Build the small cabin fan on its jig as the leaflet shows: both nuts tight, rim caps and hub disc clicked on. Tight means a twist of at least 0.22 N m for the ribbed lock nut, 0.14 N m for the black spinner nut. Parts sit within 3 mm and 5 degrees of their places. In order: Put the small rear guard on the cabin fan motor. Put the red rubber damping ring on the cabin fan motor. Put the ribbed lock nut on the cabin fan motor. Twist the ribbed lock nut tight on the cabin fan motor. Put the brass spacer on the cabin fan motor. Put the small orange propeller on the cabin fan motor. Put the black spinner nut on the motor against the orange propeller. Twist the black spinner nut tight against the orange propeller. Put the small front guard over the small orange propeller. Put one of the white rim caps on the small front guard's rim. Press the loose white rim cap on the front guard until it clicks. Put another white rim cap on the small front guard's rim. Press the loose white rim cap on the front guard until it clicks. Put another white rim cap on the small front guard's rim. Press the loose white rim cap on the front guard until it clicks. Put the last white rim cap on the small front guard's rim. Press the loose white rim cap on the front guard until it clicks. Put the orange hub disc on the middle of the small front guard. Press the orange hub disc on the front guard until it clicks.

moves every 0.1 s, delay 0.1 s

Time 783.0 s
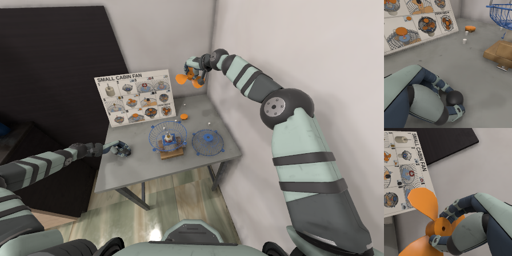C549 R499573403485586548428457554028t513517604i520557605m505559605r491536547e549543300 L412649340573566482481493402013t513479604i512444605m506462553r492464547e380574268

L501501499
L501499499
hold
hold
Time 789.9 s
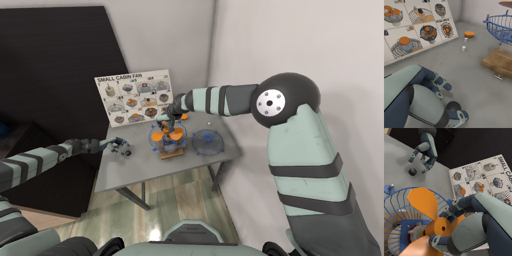C549 R470612348501600500413500549028t514517604i520556605m505559605r491536547e537531292 L412641340573565482481493402027t512488605i513433605m505464562r492466555e379570265

R501505498t501514497
R501506499
R500505499
R500504499t501513497e501507505
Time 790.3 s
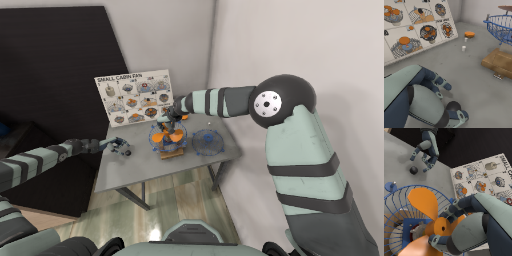C549 R470615348501600500413500549028t514517604i520556605m505558605r491536547e536533292 L412641340573565482481493402027t512488605i513433605m505464562r492466555e379570265

R501504499t501514497m500495498
R501504499t501516496i499493498m500494498
R500505499t500514497m500495498
R500505498i500494499 L501499499
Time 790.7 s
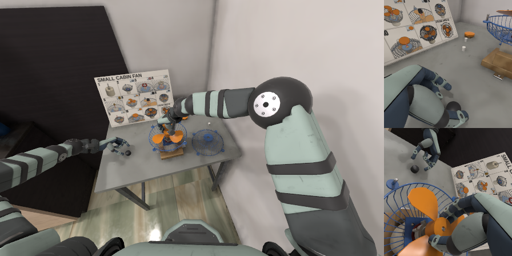C549 R470616348501600500413500549028t514517604i520556605m505558605r491536547e537534293 L412641340573565482481493402027t512488605i513433605m505464562r492466555e379570265

R501505499
R501504499t501516496i499493498m500494498
R501503499t501514497i499494498
R501499499t502516497
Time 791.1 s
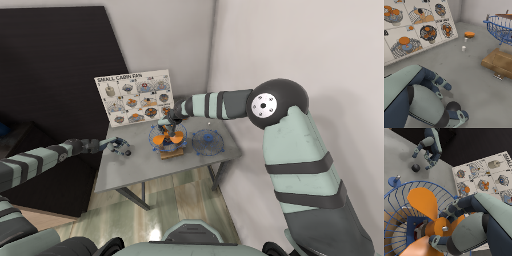C549 R470618348500600501413500549027t513517604i520556605m505558605r491536547e537535294 L412641340573565482481493402027t512488605i513433605m505464562r492466555e379570265

hold
hold
hold
hold
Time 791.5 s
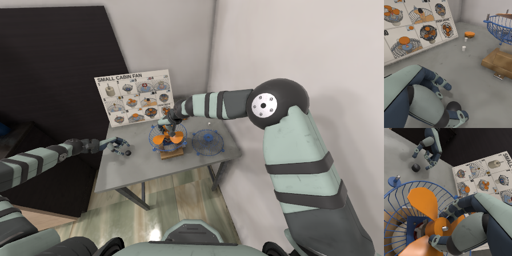C549 R470618348501600500413500549027t514517604i520556605m505558605r491536547e537535294 L412641340573565482481493402027t512488605i513433605m505464562r492466555e379570265

hold
Rt500508498i499496499m500497499
Rt500501500i500499500m500499500
R500500499t500499500i500501500m500501500
hold
Rt501500500i500502500m500502500
Rt500499500
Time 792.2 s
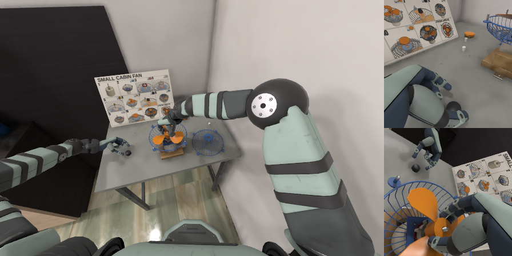C549 R470618348501600500413500549031t514515605i520557605m505559605r491536547e537535294 L412641340573565482481493402027t512488605i513433605m505464562r492466555e379570265

Rt500498500i500503500m500503500
R501499499m500502500
R501495499t500497500i500503500m500503500
R501489499t500495500i500508500m500506500r500498503
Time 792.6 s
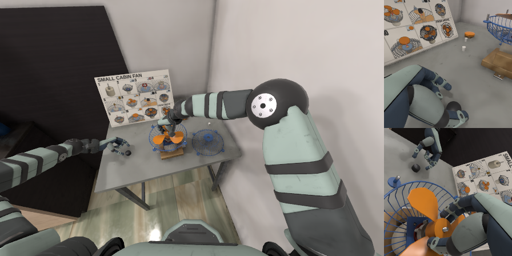C549 R470618348501600500413500549035t514513605i520560605m505562605r491536547e537535294 L412641340573565482481493402027t512488605i513433605m505464562r492466555e379570265

R502482498t499495500i500509500m500507500r500499504
R502478498t499497500r500499504
R501480499t499499500r501499505
hold
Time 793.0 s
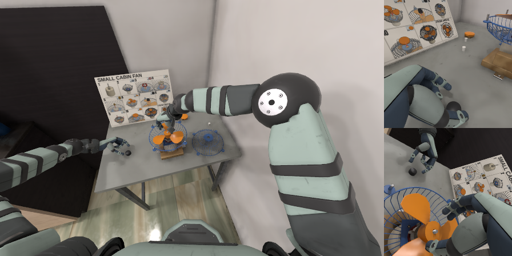C549 R470610348501600501413500549048t513508605i520569605m505569605r491535551e538531291 L412641340573565482481493402027t512488605i513433605m505464562r492466555e379570265

R501497499r500499504
hold
hold
R504497503501501501500
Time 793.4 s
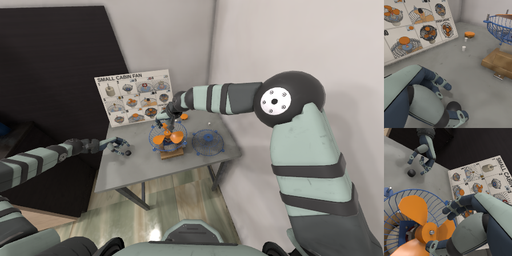C549 R470609348501600500413500549048t513508605i520569605m505569605r491534555e538531291 L412641340573565482481493402027t512488605i513433605m505464562r492466555e379570265

R516487521502507502500
R539472549504516504500
R565456573506524506500e523500504
R587445582508529508500e527499503
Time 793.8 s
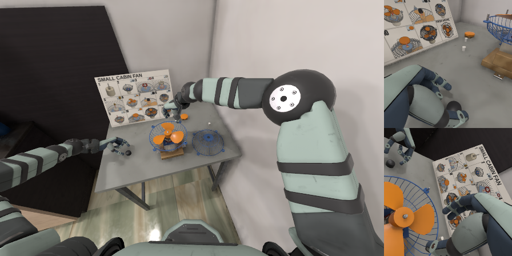C549 R481601363497600505422495562048t513508605i520569605m505569605r491534555e542530292 L412641340573565482481493402027t512488605i513433605m505464562r492466555e380570265

R594443572509529507500e528500502
R583452551508524506500e525501502
R554470527506515504500
R523487509
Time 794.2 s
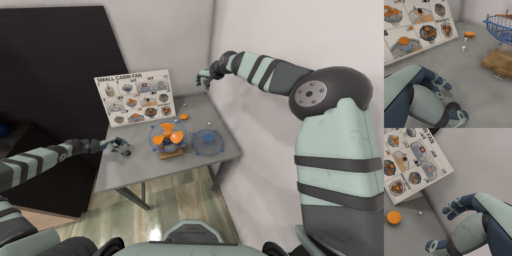C549 R516580390491598518451480585048t513508605i520569605m505569605r491534555e553529292 L412641340573566482481493402027t512488605i513433605m505464562r492466555e379570265

R505497501501502500500
hold
hold
hold
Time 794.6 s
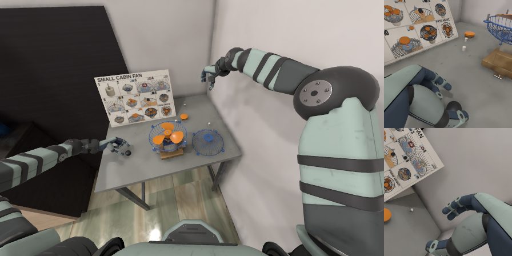C549 R519579391491598520454478586048t513508605i520569605m505569605r491534555e556529292 L412642340573565482481493402027t512488605i513433605m505464562r492466555e379570265

hold
hold
R501500498
hold
hold
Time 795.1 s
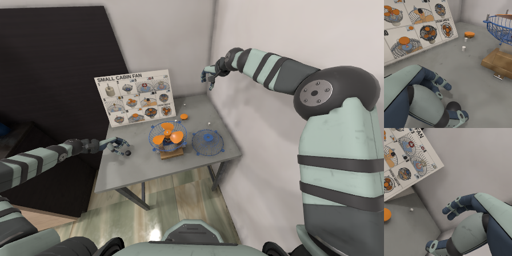C549 R519579391491598520454478586048t513508605i520569605m505569605r491534555e556529292 L412641340573565482481493402027t512488605i513433605m505464562r492466555e379570265

hold
L501492499503500508500
L502485498506500516500
L502482497507501519500
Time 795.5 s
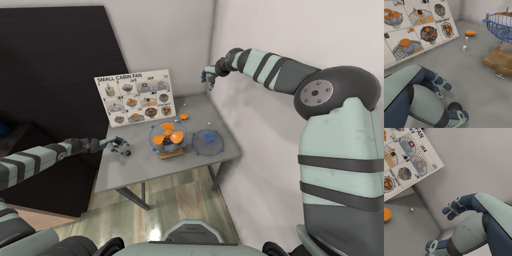C549 R519579391491598520454478586048t513508605i520569605m505569605r491534555e556529292 L412640340568571484482495402027t512488605i513433605m505464562r492466555e379568264

L502483496506501519500
R501499498 L502484498506501519500
L502485498506501518500
L501490498504501512500
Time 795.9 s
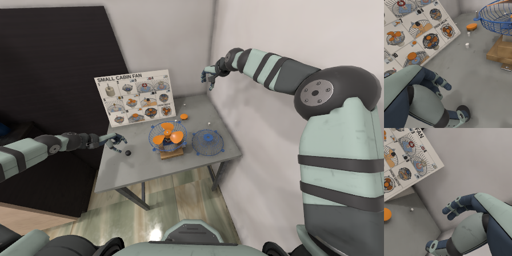C549 R519579391491598520454478586048t513508605i520569605m505569605r491534555e556529292 L412634340546588491481499402027t512488605i513433605m505464562r492466555e378560258

hold
hold
hold
Lt500501500i500499500m500500501
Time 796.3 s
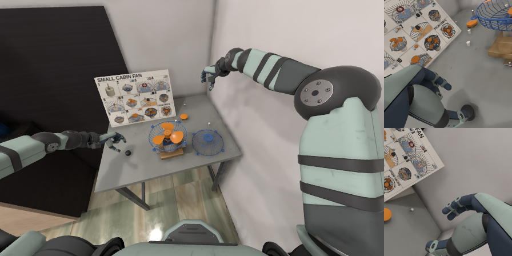C549 R519579391491598520454478586048t513508605i520569605m505569605r491534555e556529292 L412633340540591493481500402027t512488605i513433605m505463562r492466555e378557257

Lt500505501i501493501m500499510
Lt500513501i504485501m499491527
Lt501519499i505484500m500467539
Lt501517497i505487498m500450532
Lt500511498i504491498m501461517
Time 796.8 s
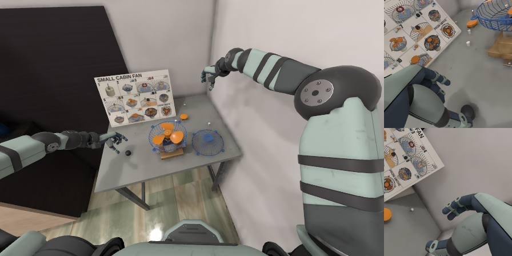C549 R519579391491598520454478586048t513508605i520569605m505569605r491534555e556529292 L412633340540591493481500402049t512500606i516420606m504455589r492466555e378557257

Lm501474503
hold
hold
hold
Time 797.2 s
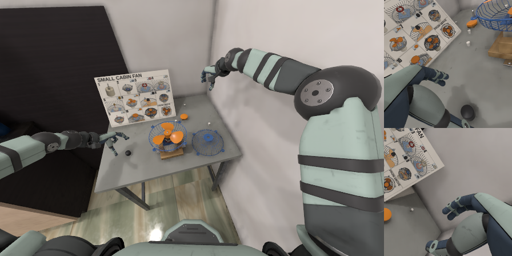C549 R519579391491598520454478586048t513508605i520569605m505569605r491534555e556529292 L412633340540591492481500402080t512510603i520411604m505412606r492466555e378557257

L503498498507496508500t500492501i500503501m500504500
L506497498514492515500t500488501i500507501m500508500e493512483
L507496496517491519500t500486501i500510501m500510500
L507497495517491520500t500488500i500510500m500511500
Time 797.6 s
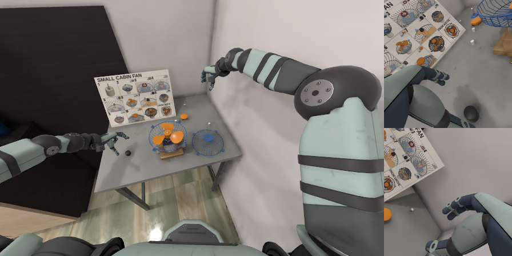C549 R519579391491598520454478586048t513508605i520569605m505569605r491534555e556529292 L413633340530595504486508401077t512504604i520414605m505415605r492466555e376559252

L507498496517491520500t500493500i500510500m500511500
L507500497516491518500t500494500i500510500m500511500
L506502496509491514500t500494500i500501500m500501500
L505503495500491508500t501489500i500502500m500501500r500500499
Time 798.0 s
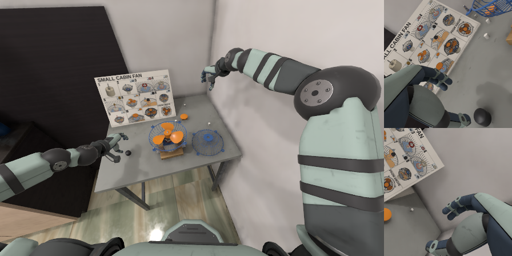C549 R519579391491598520454478586048t513508605i520569605m505569605r491534555e556529292 L415633340501596529494529405052t512493604i520427606m505428605r492466555e375565249

L504504496490492501500t500498500i500501500m500502500r500500501
L501506496482493495500i500504500m500504500
L497510497480493493500t500503500i501500500m501500500r500500501
L495513498483494494500t500502500i500503500m500502500
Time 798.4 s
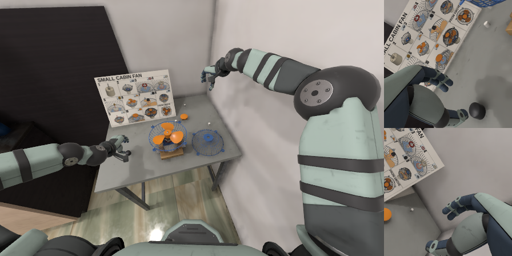C549 R519579391491598520454478586048t513508605i520569605m505569605r491534555e555529292 L416635338495598517504517402044t513487604i519429606m505431605r492466556e380552261

L494515500490496496500i500502500m500501500
L495515501
L497509501499500500500
L499502500
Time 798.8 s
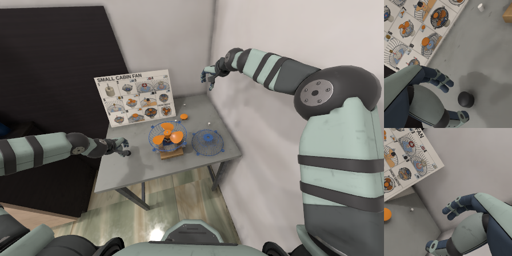C549 R519579391491598520454478586048t513508605i520569605m505569605r491534555e555529292 L413642338501600500511500401044t513489604i520432606m505432605r492466556e384550267

hold
hold
L501499499
L502501500
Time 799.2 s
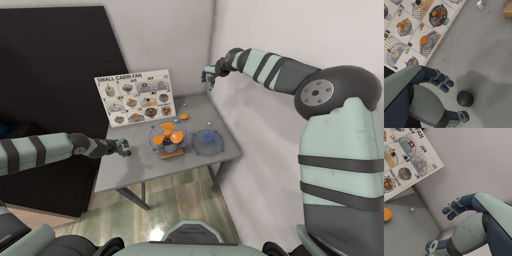C549 R519579391491598520454478586048t513508605i520569605m505569605r491534555e555529292 L413643338500600500510500401044t513489604i520432606m505432605r492466556e385550268

L503503501
L503504502
L502503502
L502504501
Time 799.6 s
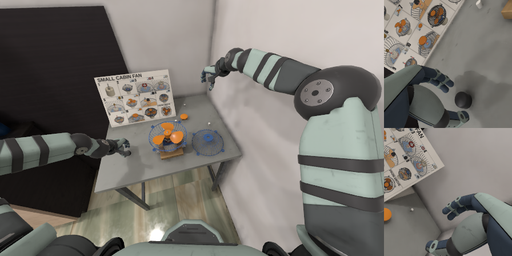C549 R519579391491598520454478586048t513508605i520569605m505569605r491534555e556529292 L414644339500600500510500401044t513489604i520432606m505432605r492466556e386550270

L502504500
L501505499
L501505499
L501505499
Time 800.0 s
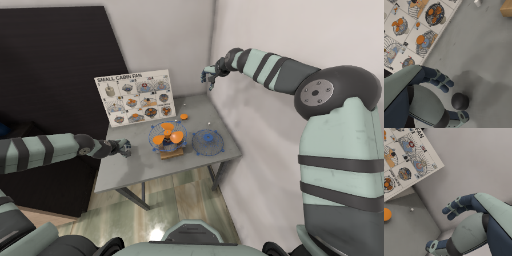C549 R519579391491598520454478586048t513508605i520569605m505569605r491534555e555529292 L414646339500600500511500401044t513489604i520432606m505432605r492466556e386551271

L501504499
L501504499
L501504499
L501505499
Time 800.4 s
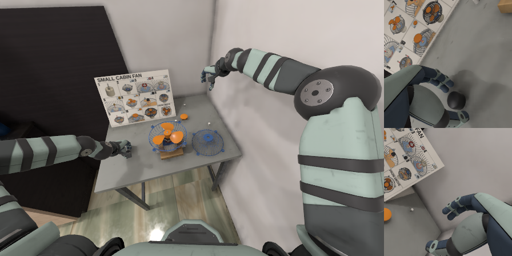C549 R519579391491598520454478586048t513508605i520569605m505569605r491534555e555529292 L414649339500600500511500401044t513489604i520432606m505432605r492466556e386552273

L501505499
L501505499
L501499499
L500499498
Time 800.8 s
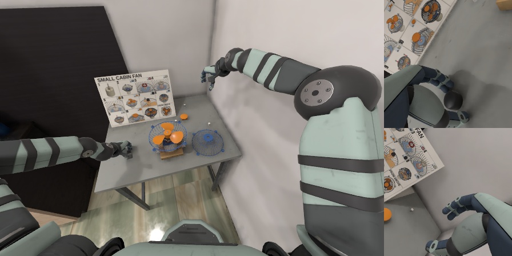C549 R519579391491598520454478586048t513508605i520569605m505569605r491534555e555529292 L414650340500600500511500401044t512489604i520433605m505432605r492466556e387553274

hold
hold
hold
hold
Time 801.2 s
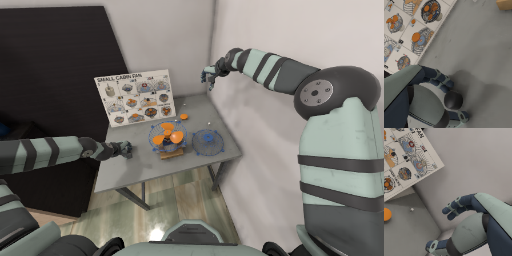C549 R519579391491598520454478586048t513508605i520569605m505569605r491534555e555529292 L414650340500600500511500401044t513489604i520432606m505432605r492466556e387553273

L500499500
L499499501
L499499500
hold
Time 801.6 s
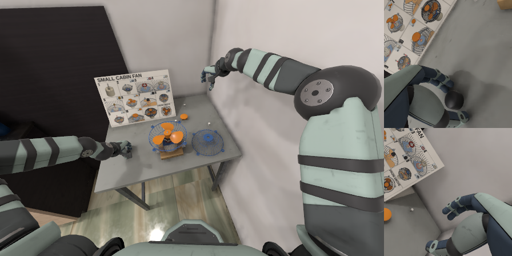C549 R519579391491598520454478586048t513508605i520569605m505569605r491534555e555529292 L413650340500600500510500401044t513489604i520432606m505432605r492466556e387553273

L500499499
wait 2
Li501501499
Lt500497500i500503500m500504500
Lt500495500i500505500m500505500
Li500505500m500505500
Lt500496500i500505500m500505500
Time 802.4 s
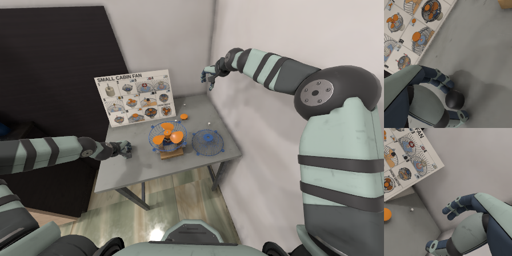C549 R519579391491598520454478586048t513508605i520569605m505569605r491534555e555529292 L413650340500600500511500401039t513487604i520435605m505435605r492466556e387553273

Lt500496500i500505500m500505500
Lt500496500i500505500m500505500
Lt500496500i500505500m500505500
Lt500496500i500505500m500505500
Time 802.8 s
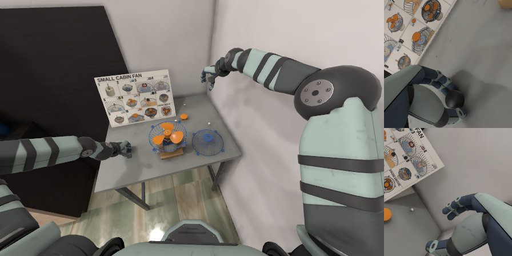C549 R519579391491598520454478586048t513508605i520569605m505569605r491534555e555529292 L413650340500600500511500401028t513482604i520442605m505442605r492466556e387553273

Lt500495500i500505500m500505500
Lt500495500i500505500m500505500
Lt500497499i500501499m500501499
Lt501491498i499503499m500503498r500500498
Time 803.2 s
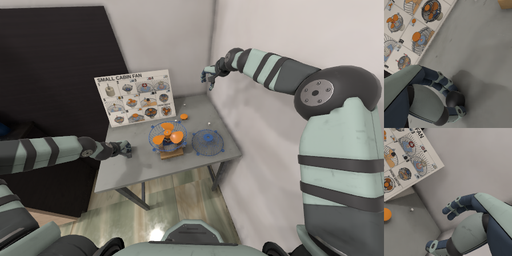C549 R519579391491598520454478586048t513508605i520569605m505569605r491534555e555529292 L413650340500600500511500401023t513481605i520445606m505445606r492466556e387553273

Lt501486496i499505498m500505497
Lt501485496i499507498m500506497r500500497
Li499508498m500507498
L501493499r500500498
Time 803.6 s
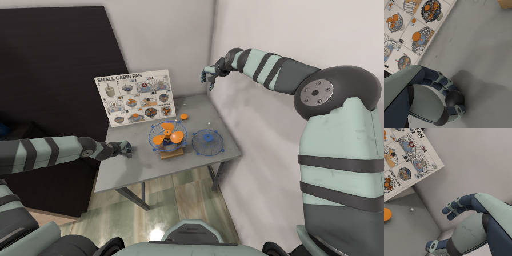C549 R519579391491598520454478586048t513508605i520569605m505569605r491534555e555529292 L413650340500600500511500401021t513479604i520445605m505446605r492466554e387553273

L501484499r500500498
L503472501503498500500r500500498
L508462505506496501500
L514455509511494501500m500507497r500500498
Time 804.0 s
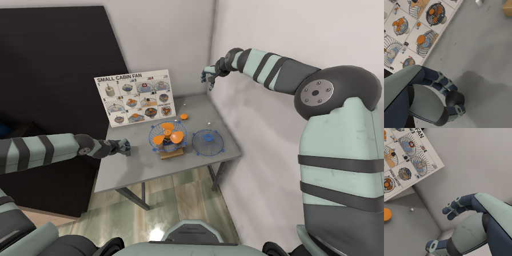C549 R519579391491598520454478586048t513508605i520569605m505569605r491534555e556529292 L414642341500600503512503401020t513479604i520446605m505446605r492466551e387548270

L520452514515492502500
L526454515517491502500
L534457513516490501500r500499498
L541463509509491500500
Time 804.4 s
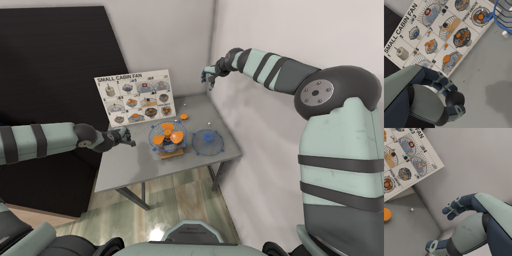C549 R519579391491598520454478586048t513508605i520569605m505569605r491534555e556529292 L423623347496597523524524406020t513479604i520446605m505446605r492466549e396537275

L547469505498492498500
L551475502490492497500e556474522
L552479499487491496500r499499499
L551484497487492496500
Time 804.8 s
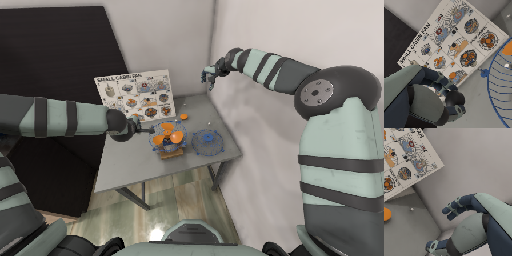C549 R519579391491598520454478586048t513508605i520569605m505569605r491534555e555529292 L439612349495598521535521409020t513479604i520446605m505446605r492465548e413527282

L550487496488493496500
L545492497490494497500
L539498498493496498500
L531504500
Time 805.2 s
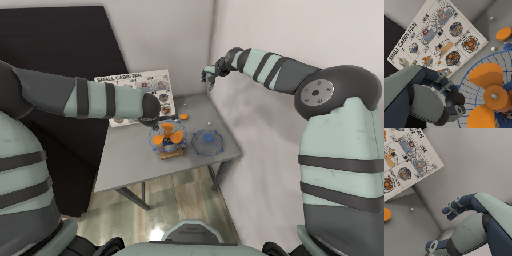C549 R518579391491598520454478586048t513508605i520569605m505569605r491534555e555529292 L462606348499600502546502411020t513479604i520446605m505446605r491464547e436522288

L522508500
L512507500500500500500
L505504500
hold
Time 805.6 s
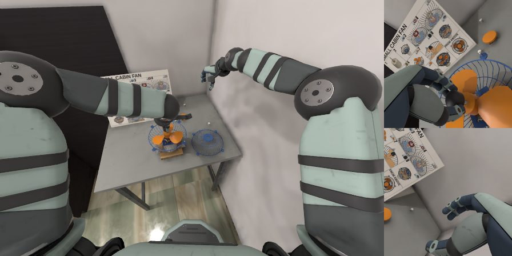C549 R518579391491598520454478586048t513508605i520569605m505569605r491534555e555529292 L470609348500600500547500412020t513479604i520446605m505446605r491464547e442524290

hold
hold
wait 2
L498499499
hold
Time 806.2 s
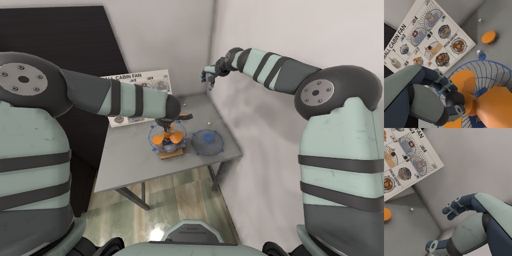C549 R518579391491598520454478586048t513508605i520569605m505569605r491534555e555529292 L470609348500600500547500412020t513479604i520446605m505446605r491464547e442524290

hold
hold
L500500499
L500502499
L499503499
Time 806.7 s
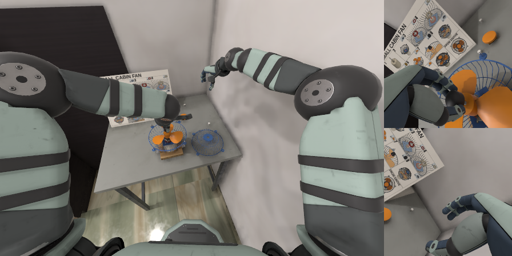C549 R518579391491598520454478586048t513508605i520569605m505569605r491534555e555529292 L469609348500600500547500412020t513479604i520446605m505446605r491464547e442524290

L499504499
L499504499
L500504498
L500504498
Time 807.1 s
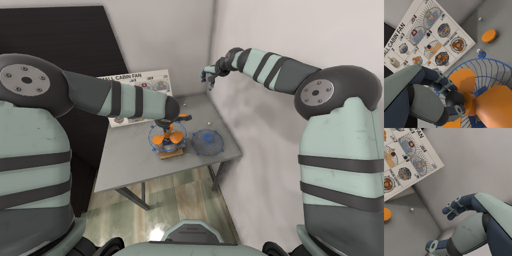C549 R518579391491598520454478586048t513508605i520569605m505569605r491534555e555529292 L469611348500600500547500412020t513479604i520446605m505446605r491464547e442525291

L500504499
L500504499
L500504499
L500504499
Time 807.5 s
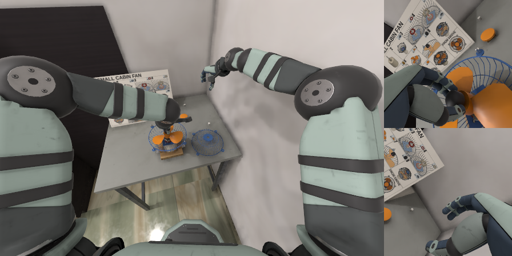C549 R518579391491598520454478586048t513508605i520569605m505569605r491534555e555529292 L469613348500600500547501412020t513479604i520446605m505446605r491464547e442526292

L500499499
hold
hold
hold
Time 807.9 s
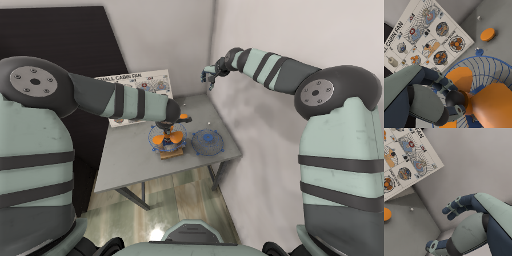C549 R518579391491598520454478586048t513508605i520569605m505569605r491534555e555529292 L469613348500600500547500412020t513479604i520446605m505446605r491464547e442526292

hold
hold
L499500499500512500500
L499500499500525500500
L499500498500539500500t500488497i499506498m500505498
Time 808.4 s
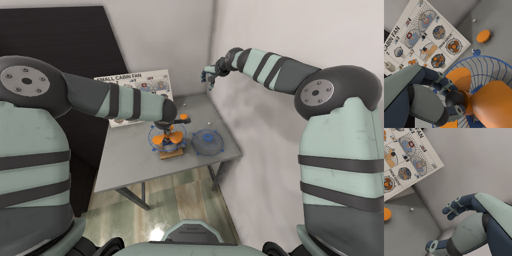C549 R518579391491598520454478586048t513508605i520569605m505569605r491534555e555529292 L469613348500600500536500407020t513479604i520446605m505446605r491464547e440525291

L500500499500550500500
L500500499500555500500
L500500499500556500500e448523492
L501500499500557500500
